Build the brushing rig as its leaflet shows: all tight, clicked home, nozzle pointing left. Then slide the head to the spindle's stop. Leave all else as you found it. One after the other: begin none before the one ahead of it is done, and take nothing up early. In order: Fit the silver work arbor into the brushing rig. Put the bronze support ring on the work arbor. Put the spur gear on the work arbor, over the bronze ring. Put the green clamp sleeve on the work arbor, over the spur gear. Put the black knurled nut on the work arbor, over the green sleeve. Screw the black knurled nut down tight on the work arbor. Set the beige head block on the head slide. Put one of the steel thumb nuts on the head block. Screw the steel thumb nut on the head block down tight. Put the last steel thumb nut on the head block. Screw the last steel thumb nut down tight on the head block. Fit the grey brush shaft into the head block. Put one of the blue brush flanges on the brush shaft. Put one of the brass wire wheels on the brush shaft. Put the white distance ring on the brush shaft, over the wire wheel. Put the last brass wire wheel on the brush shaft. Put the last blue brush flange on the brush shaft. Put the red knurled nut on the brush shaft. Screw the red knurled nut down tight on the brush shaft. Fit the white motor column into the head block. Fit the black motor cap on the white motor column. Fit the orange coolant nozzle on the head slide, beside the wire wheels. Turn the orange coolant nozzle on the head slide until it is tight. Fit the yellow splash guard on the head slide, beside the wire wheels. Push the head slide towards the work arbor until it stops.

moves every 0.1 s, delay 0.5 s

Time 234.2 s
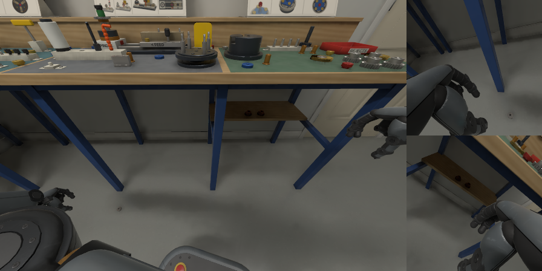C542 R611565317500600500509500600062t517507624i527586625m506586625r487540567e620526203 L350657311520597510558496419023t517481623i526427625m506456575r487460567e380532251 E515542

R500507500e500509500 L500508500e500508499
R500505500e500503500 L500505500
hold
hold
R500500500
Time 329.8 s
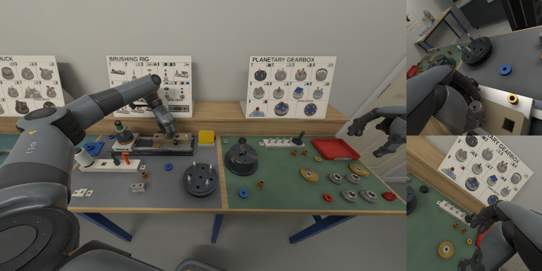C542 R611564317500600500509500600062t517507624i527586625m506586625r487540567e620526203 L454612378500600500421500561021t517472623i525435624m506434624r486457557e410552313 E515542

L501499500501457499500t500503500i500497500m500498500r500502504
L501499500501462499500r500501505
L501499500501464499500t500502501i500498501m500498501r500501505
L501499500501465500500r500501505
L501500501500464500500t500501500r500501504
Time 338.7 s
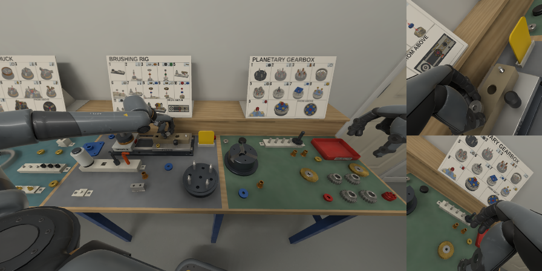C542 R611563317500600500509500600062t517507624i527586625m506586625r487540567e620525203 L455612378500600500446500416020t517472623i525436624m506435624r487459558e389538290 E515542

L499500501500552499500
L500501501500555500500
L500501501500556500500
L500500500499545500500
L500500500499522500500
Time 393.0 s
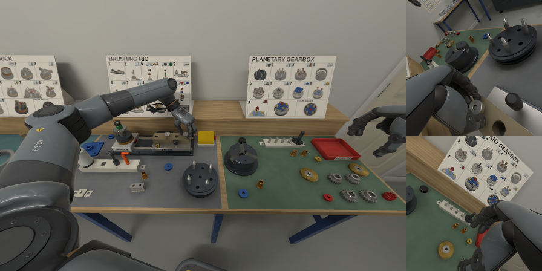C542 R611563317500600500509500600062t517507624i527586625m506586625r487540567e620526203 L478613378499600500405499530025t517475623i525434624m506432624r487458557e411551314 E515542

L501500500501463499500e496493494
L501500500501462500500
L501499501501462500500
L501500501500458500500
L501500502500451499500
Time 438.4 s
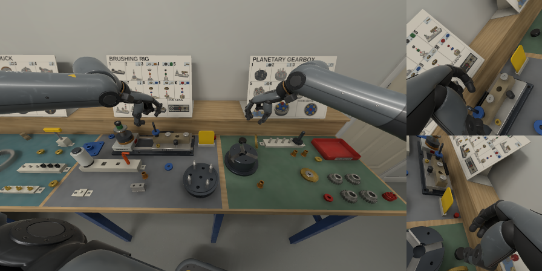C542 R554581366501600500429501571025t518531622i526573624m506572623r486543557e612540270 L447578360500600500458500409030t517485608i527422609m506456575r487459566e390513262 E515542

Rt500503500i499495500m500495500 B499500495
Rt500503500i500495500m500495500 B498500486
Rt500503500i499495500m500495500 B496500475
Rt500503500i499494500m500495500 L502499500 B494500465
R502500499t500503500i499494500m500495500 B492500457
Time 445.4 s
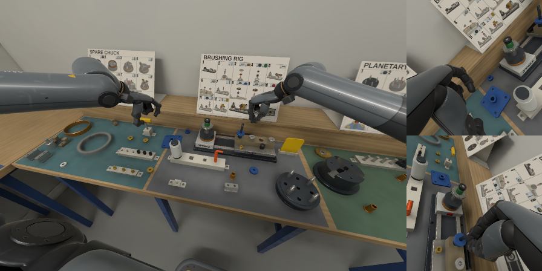C542 R553582366501600500429500570000t516543622i524552625m506549623r486543557e611541270 L446578360500600499459500409030t517485608i527422609m506456575r487459566e390513261 E515542

hold
hold
R500501502
hold
hold
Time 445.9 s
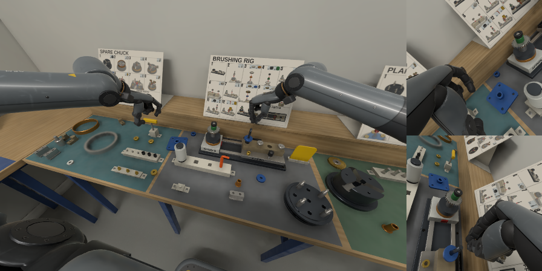C542 R554581366500600500429500570000t516543622i524552625m506549623r486543557e611541271 L447578360500600499458500409030t517485608i527422609m506456575r487459566e389514262 E515542

hold
hold
R500501503500492500500 B500500500
R501503505500486500500
R501510505500488500500
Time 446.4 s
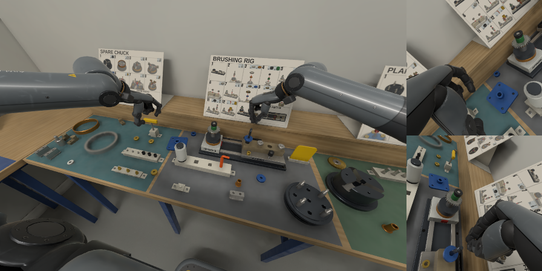C542 R554581366500600500429500570000t516543622i524552625m506549623r486543557e612541271 L447578360500600499458500409030t517485608i527422609m506456575r487459566e390513262 E515542

R500515504500493500500
R500511502
R500504500
hold
hold
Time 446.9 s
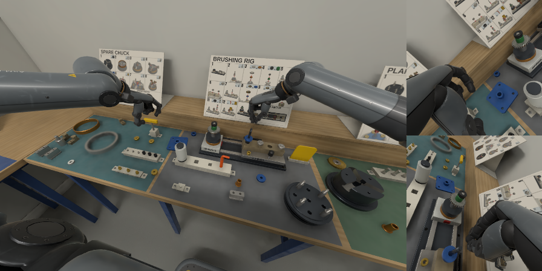C542 R554582368500600501421500561000t516543622i524552625m506549623r486543557e610542273 L447578360500600499458500409030t517485608i527422609m506456575r487459566e390513262 E515542

R511502498500507500500t502515494m500494497
R523505495500515500500t501501499i500503500m500507501r500499502
R536507491500522500500t500474504i502521503m500525504r500499505
R544508489500528500500t499457502i504540501m500543502r500498509e522493467
R549510489500531500500t500458500i503534500r500498507e520491466
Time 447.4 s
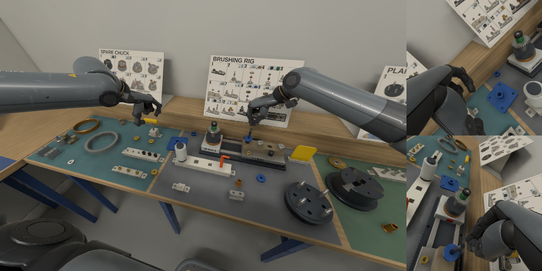C542 R554586368501600501418500558000t516543622i524552625m506549623r486543557e609545274 L447578360500600499458500409030t517485608i527422609m506456575r487459566e390513262 E515542

R549511489500532500500i502523498m500523498r500499505e517494467
R549511489500532500500t501489498i501511498m500511498e514495469
R548511489500532500500m500505499
R549511489500532500500
R549511488500532500500
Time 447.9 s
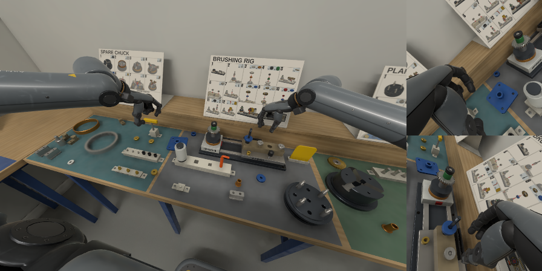C542 R571590365501600500445500583050t516514626i527580627m506581627r487541563e617543264 L447578360500600499458500409030t517485608i527422609m506456575r487459566e389514263 E515542

R549510489500532500500
R549511489500532499500
R549511489500532499500
R549511489500532500500
R550511489500532500500e500500500
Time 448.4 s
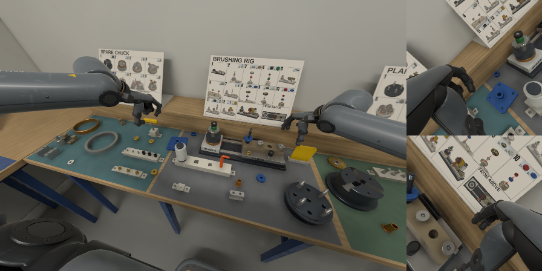C542 R597596359500600500501500600084t517496623i528597625m506597625r487540566e624541249 L447578360500600499458500409030t517485608i527422609m506456575r487459566e389514263 E515542

R549511489500532499500
R548510489500532499500
R546511489500532500500
R541511491500531500500
R534513493500529499500
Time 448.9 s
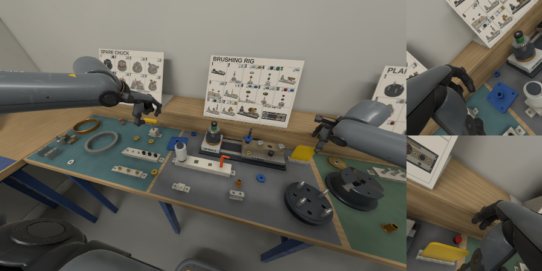C542 R621601353500600500553500585084t517496623i528597625m506597625r487540567e626543243 L447578360500600499458500409030t517485608i527422609m506456575r487459566e390514262 E515542

R525517495500518499500
R517519496
R509513497
hold
hold
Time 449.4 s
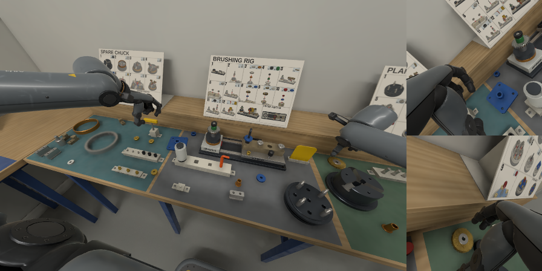C542 R649607347499600501593500536084t517496623i528597625m506597625r487540567e625546246 L447578360500600500458500409030t517485608i527422609m506456575r487459566e389513262 E515542

hold
R499500501
hold
R499501501500503500500
R499504503500507500500
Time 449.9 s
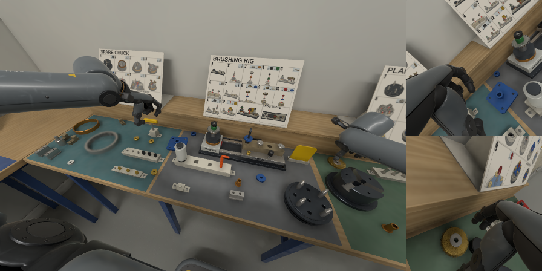C542 R655613346500600500597500526084t517496623i528597625m506597625r487540567e624549249 L447578360500600500458500409030t517485608i527422609m506456575r487459566e389514263 E515542

R498506506500510500500
R498506506500510500500
R498504504499507500500
R499501502
R500499500500501500500
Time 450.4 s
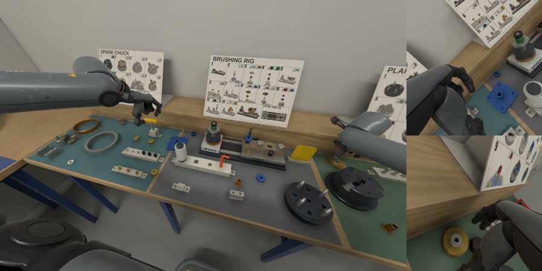C542 R655614346500600501597500523084t517496623i528597625m506597625r487540567e624550249 L447578360500600500458500409030t517485608i527422609m506456575r487459566e389514263 E515542

hold
hold
R508509502e498501504
R516519505
R517525505
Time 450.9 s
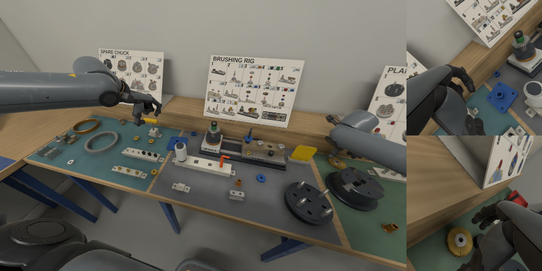C542 R654616348500600500599500511084t517496623i528597625m506597625r487540567e622552255 L447578360500600499458500409030t517485608i527422609m506456575r487459566e389513262 E515542

R513526503
R507521502
R502516500
R500512499
R500510500
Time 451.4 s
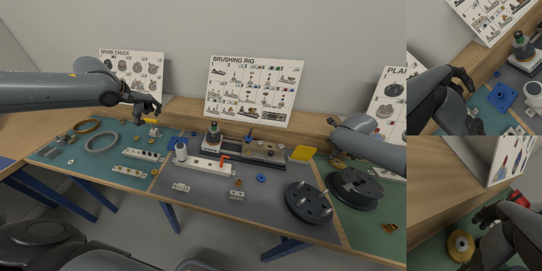C542 R658621350500600500599500510084t517496623i528597625m506597625r487540567e621553257 L447578360500600500458500409030t517485608i527422609m506456575r487459566e390513263 E515542

R500506500
Rm500501500
hold
hold
R500503500500500501500m500501501
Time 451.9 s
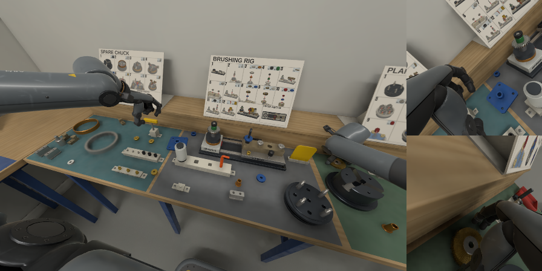C542 R661630350500600500599500510084t517496623i528597625m506596625r487540567e619559260 L447578360500600500458500409030t517485608i527422609m506456575r487459566e390514263 E515542

R500501500t500504500i500498500m500496501
Rt500506500i500495500m500494501
R500501500t500506500m500495500
Rt499500500i500496500m500495500
Rt500498500i500496500m500495500
Ri500495500m500495500
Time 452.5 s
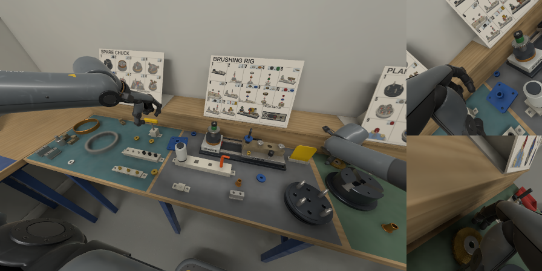C542 R661630351501600500599499510084t517496623i528597625m506597624r487540567e619560260 L447578360500600500458500409030t517485608i527422609m506456575r487459566e390514263 E515542

Ri500496500m500495500
Ri500495500m500495500
Ri500495500m500495500
Rm500495500
Ri500495500m500495500
